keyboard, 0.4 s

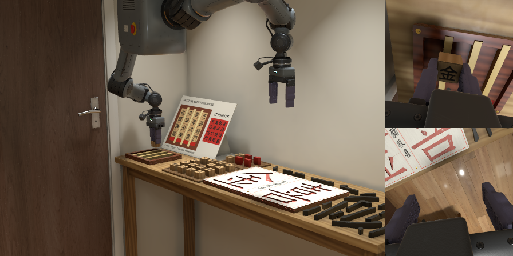R 306 310 2054, 0 100 0, 41 0 -91, 94. L -192 619 2881, 0 100 -1, 60 0 -80, 33. Base. Camera 692, 0 19 98, 100 2 0

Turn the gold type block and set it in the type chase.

L> a13 f14 w21 q2 x10
